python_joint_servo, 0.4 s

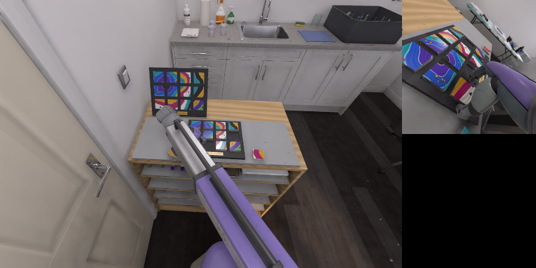R joints -56 88 213 -32 -107 119, 495 481 48, 0 1 -100, 39 -92 -1, 66, tips 15 6 122, 24 86 123, 6 87 123, -8 30 75, -17 31 66. Torso joints 625. Base. Camera 25 208 751, 58 29 -76, 45 -90 0
arm.servo_j([-0.977, 1.535, 0.213, -0.552, -1.868, 2.073])
arm.gripper.move(0.066)
arm.move_thumb(0.015, 0.006, 0.122)
arm.move_index(0.024, 0.086, 0.123)
arm.move_middle(0.006, 0.087, 0.123)
arm.move_ring(-0.008, 0.030, 0.075)
arm.move_little(-0.017, 0.031, 0.066)
torso.move(0.625)
base.move(0.000, 0.000, 0.000)

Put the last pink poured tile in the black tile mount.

arm.servo_j([-0.955, 1.565, 0.201, -0.564, -1.886, 2.040])
arm.gripper.move(0.062)
arm.move_thumb(0.015, 0.009, 0.122)
arm.move_index(0.023, 0.086, 0.123)
arm.move_ring(-0.008, 0.031, 0.077)
arm.move_little(-0.018, 0.032, 0.069)
